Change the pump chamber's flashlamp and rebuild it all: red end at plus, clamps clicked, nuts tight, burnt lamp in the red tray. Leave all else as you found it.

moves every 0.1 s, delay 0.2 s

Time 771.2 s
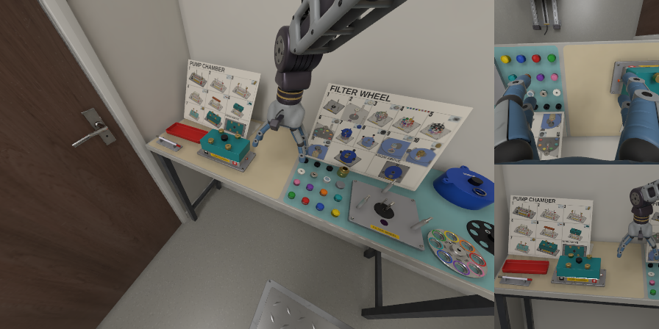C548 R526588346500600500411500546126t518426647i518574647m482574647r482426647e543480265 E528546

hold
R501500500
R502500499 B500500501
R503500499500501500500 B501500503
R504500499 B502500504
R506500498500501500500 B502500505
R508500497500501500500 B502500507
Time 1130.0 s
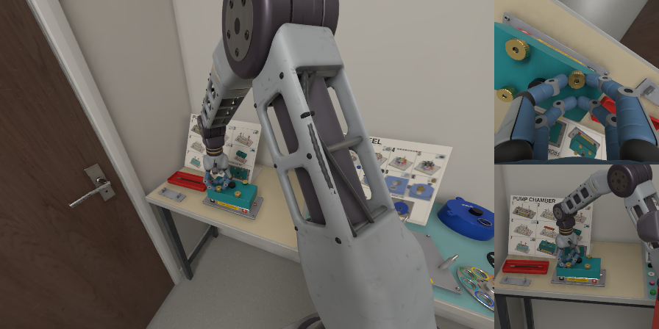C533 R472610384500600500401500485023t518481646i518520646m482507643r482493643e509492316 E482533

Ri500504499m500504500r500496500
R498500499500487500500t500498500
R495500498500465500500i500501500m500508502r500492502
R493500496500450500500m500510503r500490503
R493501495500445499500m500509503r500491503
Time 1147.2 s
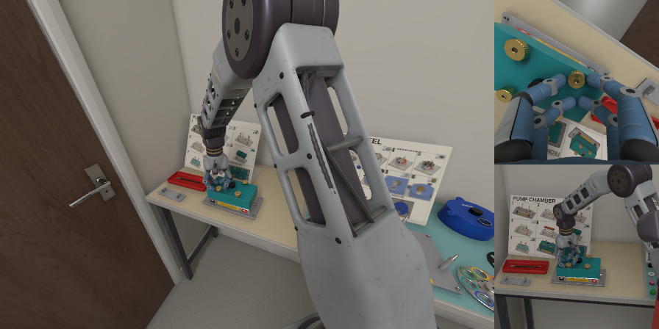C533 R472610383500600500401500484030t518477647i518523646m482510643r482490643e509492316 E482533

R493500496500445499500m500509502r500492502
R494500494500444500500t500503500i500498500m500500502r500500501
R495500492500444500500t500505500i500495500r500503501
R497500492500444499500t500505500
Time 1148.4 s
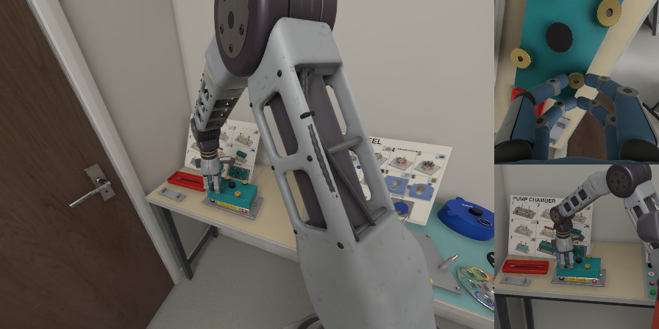C533 R468611379500600500506500400019t518482646i518518646m482506642r482494642e508492313 E482533

R505499507500554501500t500515494i500479491m500489495r500511495
R506499506500555500500t500514495i500480493m500491496r500509496
R507500504500555500500t500513495i500482493m500492496r500508496
R507500503500547500500t500508497i500489496m500495498r500505498
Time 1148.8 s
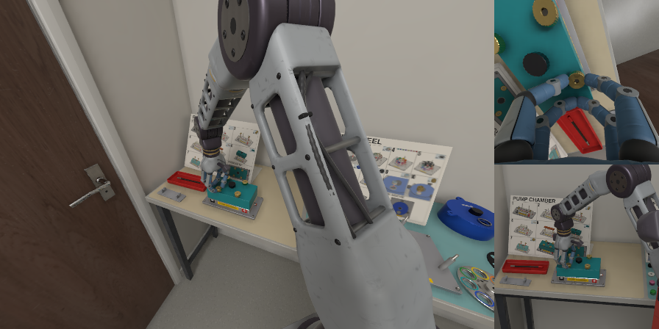C533 R470611382500600500424500434019t518483646i518518646m482506643r482494643e508493315 E482533

R504500501500528500500t500502499i500498499m500499499r500501499
R501500501500511500500t501500500i500500499m500501500r500499500
Rt500499500i500501500
R500500500
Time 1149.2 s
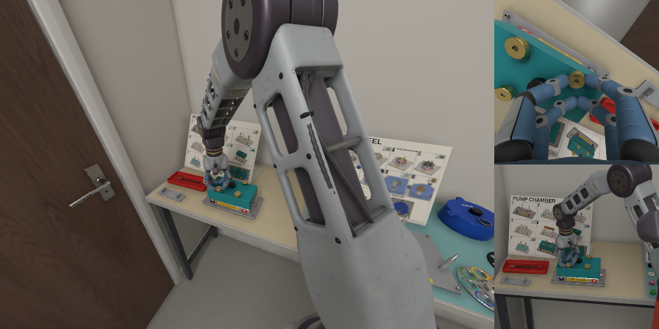C533 R472611383500600500401500484021t518482646i518519646m482507643r482493643e509493316 E482533

Rt500499500i500501500m500501500r500499500
Rt500496500i500504500m500504500r500496500
Rt500495500i500505500m500510502r500490502
R498500499500485500500t500497500m500512503r500488503
R494500498500462500500i500501501m500510503r500490503
R493500496500448500500t500501500m500507502r500493502
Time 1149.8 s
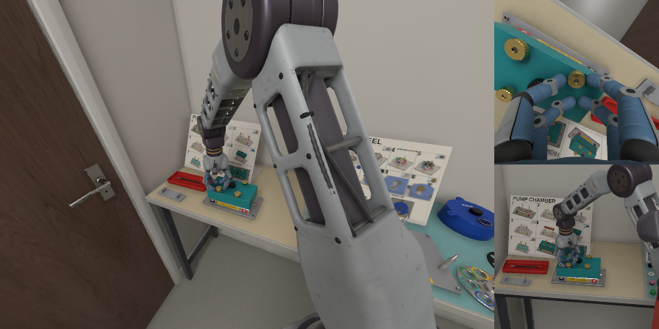C533 R472611384500600500401500485028t518478647i518522646m482509643r482490643e509493316 E482533

R493500495500444500500i500500501m500502501r500498501
R494500493500443499500t500504500i500497500m500497501r500504501
R496500492500442499500t500505500i500494499m500495500r500505500
R498500492500442500500t500505500i500493500
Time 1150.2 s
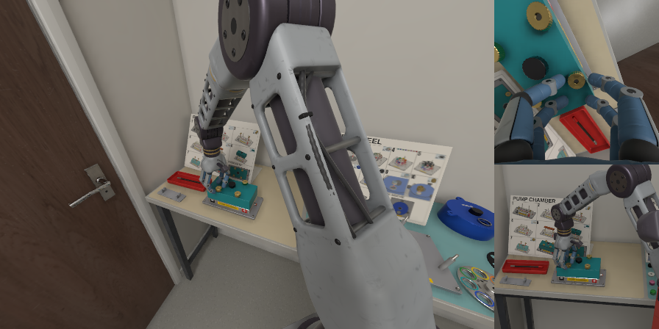C533 R470611382500600500425500434032t518477647i518524647m482521646r482479646e508493315 E482533

R500500492500443500500t500504500i500494500
R500501493500459500500t500503499i500496499m500496499r500505499
R500501497500483500500t500509496i500487494m500487495r500514495
R500501501500507500500t500516493i500480490m500479490r500521490
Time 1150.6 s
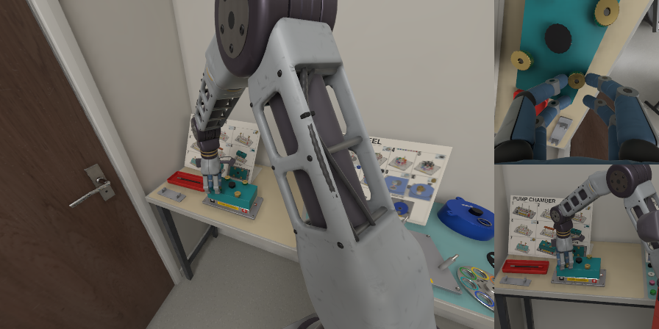C533 R468611378500600500513500401023t518481647i518519647m482517647r482483647e508491313 E482533

R499500504500526500500t500514494i500481492m500484493r500516493
R500499506500536500500t500515495
R500499506500539500500
R501500505500529500500t501512496i500485495m500493498r500507498
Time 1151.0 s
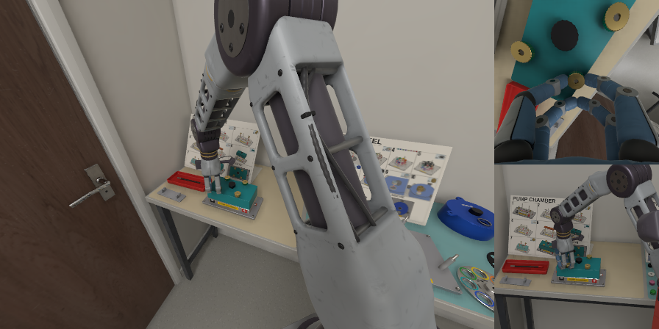C533 R468611378500600500510500401019t518482646i518517646m482506642r482495642e508492313 E482533

R500500502500513500500t501507498i500492498m500500501r500500501
Rt500504498i500494498m500503501r500497501
Ri500495498m500504501r500496501
R500500500t500504499
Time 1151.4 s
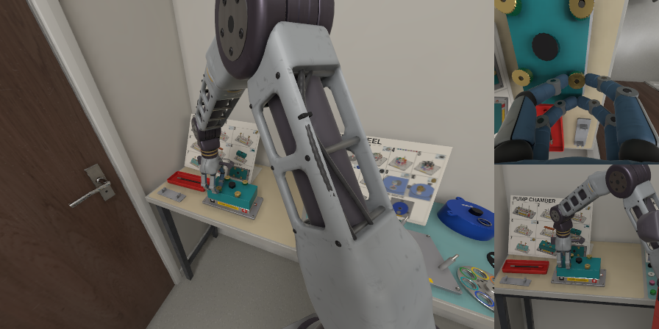C533 R468611380500600500470500405020t518482647i518518647m482507644r482494644e508492315 E482533

Rt500509497i500488496m500495498r500505498
Rt500516494i500479491m500485493r500515493
Rt500520491i500472487m500479489r500520489
hold
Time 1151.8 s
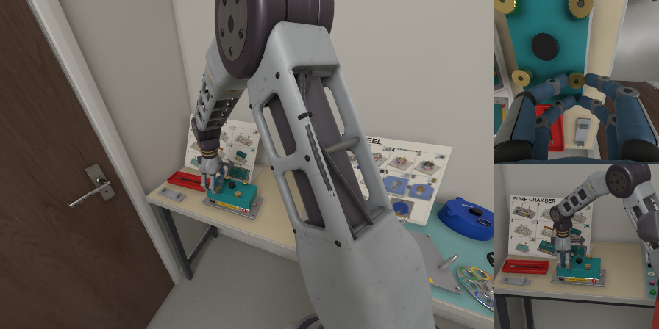C533 R468611380500600500470500405021t518482647i518519646m482509644r482492644e508492315 E482533

R501500500500506500500t500521491i500472487r500518490
R501500501500514500500
R502500502500518500500
R502500502500519500500t501525488i500467483m500477487r500523487
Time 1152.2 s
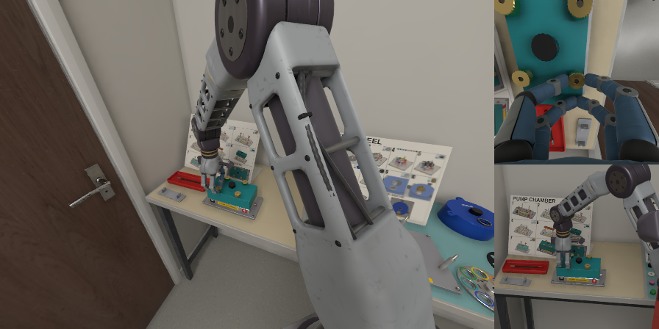C533 R468611381500600500467500406019t518483646i518518646m482505643r482495643e508492315 E482533

R501500502500515500500t501528485i500462478m500473482r500527482
Rt501532482i500458473m500468477r500532477
Rt501535479i500454468m500465473r500535472
Rt501537476i500450463m500461468r500539468
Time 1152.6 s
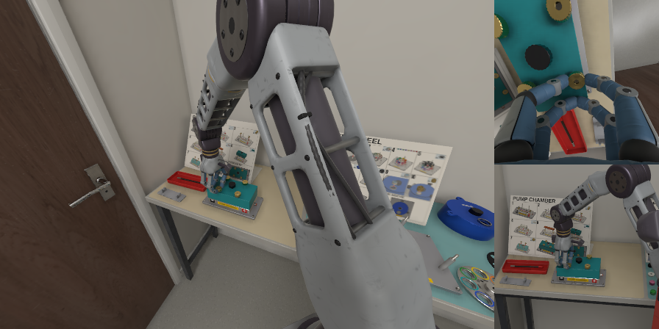C533 R469611382500600500445500417018t518483646i518518646m482505643r482495643e508493315 E482533

Rt501539474i500449460m500460465r500540465
R501499500500506500500
R502499501500514500500m500460466
R502499501499519500500
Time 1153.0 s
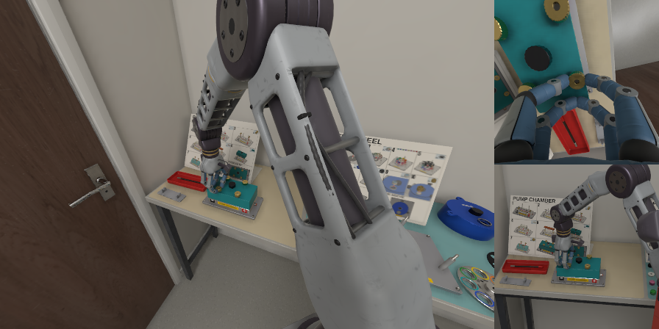C533 R469611382500600500444500417018t518484646i518518646m482505642r482496642e508493315 E482533

R502499501499520500500
R502499501500515500500
R501499500500508500500
hold
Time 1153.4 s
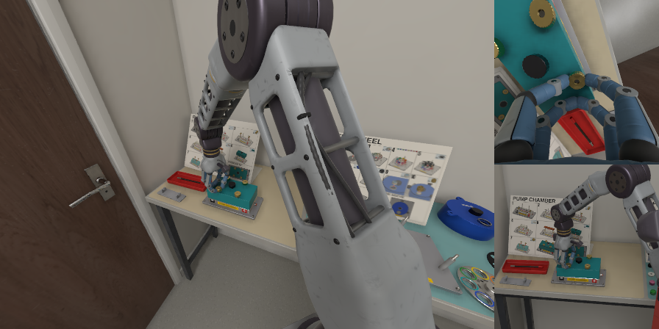C533 R469611382500600500428500430018t518484646i518518646m482505642r482496642e508493316 E482533

R500499499500501500500
Rt501537477i500450463m500462468r500539468
Rt501519491i500472487m500479487r500521487
Rt501500500i500499500m500499500r500501500
Rt500499500i500501500m500500501r500500501
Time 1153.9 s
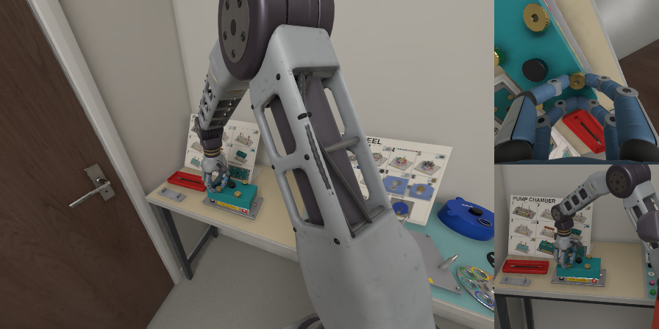C533 R470611383500600500422500437018t518484646i518518646m482505642r482496642e508493316 E482533

Rm500500499r500500499
Rt500501499m500500499r500500499
Rt500500499i500501500m500500499r500500499
Rt500496499i500505499m500505500r500495500
Rt500493500i500507500m500513502r500487502
Ri500505501m500514503r500486503
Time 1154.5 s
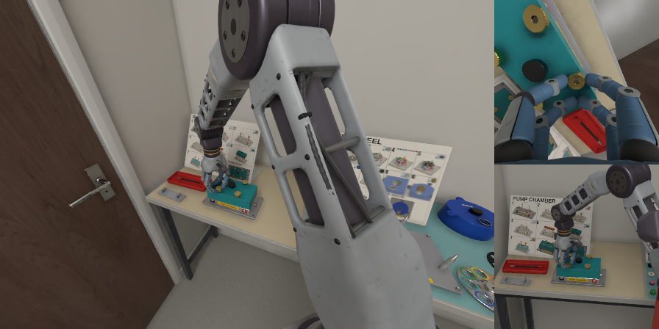C533 R470611382500600500422500438024t518481646i518520646m482507643r482493643e508493316 E482533

Rt501498501i500501501m500511503r500489503
R500493500t501501500r500494501
R500483500i500498500m500503501r500497501
R504479501t500501500r500498500
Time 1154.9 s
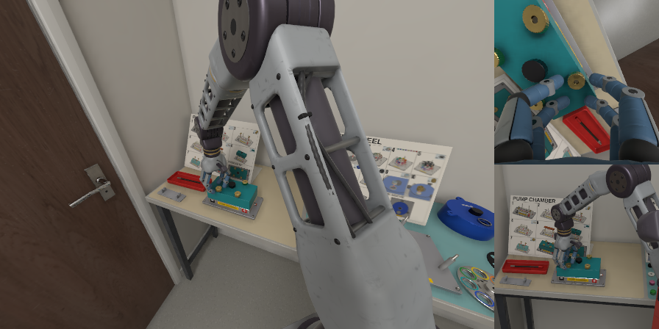C533 R470611382500600500422500438036t518474646i518526647m482519645r482481645e508493316 E482533

R509483504500501500500
R519489508500502500500m500501500r500499500
R530496512500503500500
R539499514500504500500
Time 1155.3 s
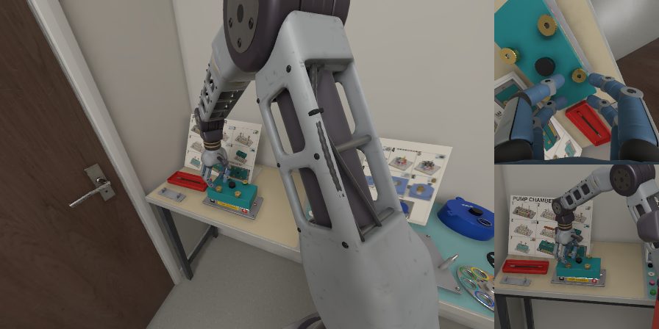C533 R472603383500600500421500438032t518476646i518524647m482523647r482477646e511490313 E482533

R543500516500505500500
R539502515500505500500
R530504512500503500500
R519509507500502499500
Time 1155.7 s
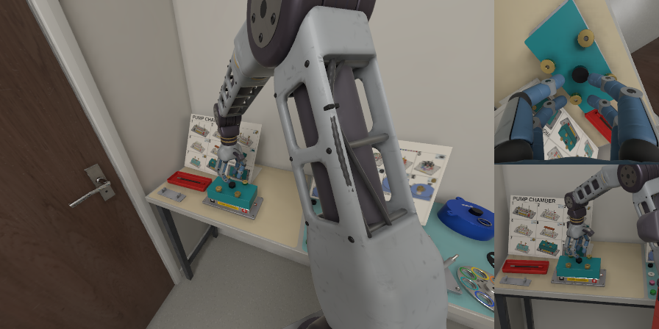C533 R485602388500600500418500442032t518476646i518524647m482524647r482477646e518489315 E482533

R509516503i500499500
R503519501t500503500i500496500m500496500r500503500
R501515500t500507500i500495500m500495500r500504500
R500509500t500504500i500495500m500495500r500504500
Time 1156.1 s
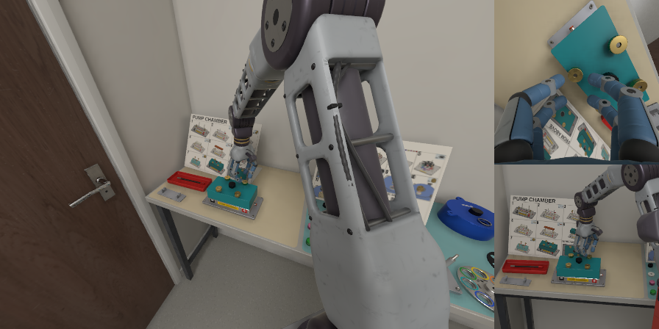C533 R496605392500600500416500446032t518476646i518524647m482524647r482476646e521490318 E482533

Rt500505500i500495500m500495500r500504500
Rt500499500i500499500m500495500r500504500
Rr500504500
Rt500504499i500493498m500495499r500504499
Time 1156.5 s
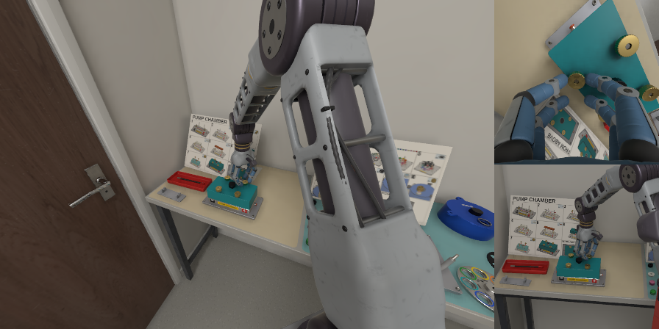C533 R497611393500600500416500446023t518481646i518520647m482519647r482480646e521492320 E482533

Rt500512496i500483494m500487494r500512495
Rt500517493i500475489m500480490r500520491
Rt500527486i500461477m500469480r500531481
Rt500538476i500449461m500463470r500538470
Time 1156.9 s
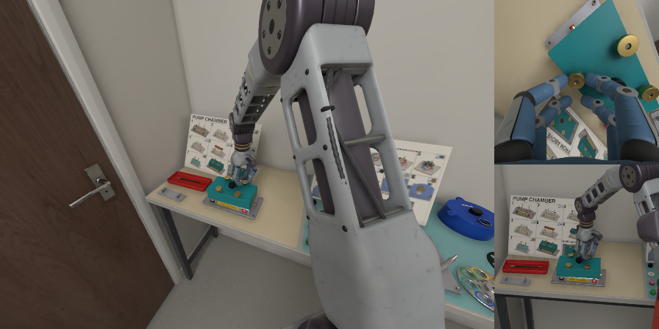C533 R497611393500600500416500446021t518482646i518518647m482511645r482487645e521492320 E482533

R500500501500505500500t500538476i500449460m500464470r500537470
R501499502500513500500t500538475i500448459m500463469r500538469
R502499502500519500500t500538475m500464470
R502499502500520500500
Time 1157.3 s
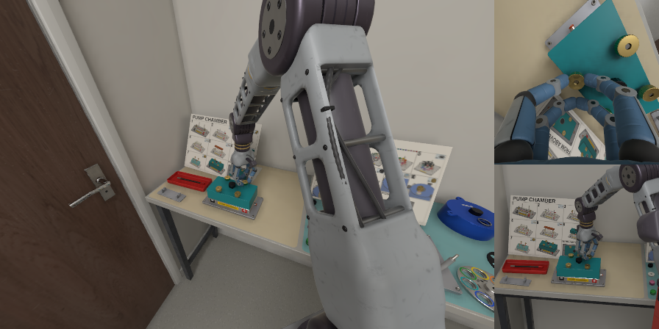C533 R497611392500600500414500448018t519483646i518517646m482503641r482494641e521492320 E482533

R502499502500515500500
hold
hold
R499499501500502500500
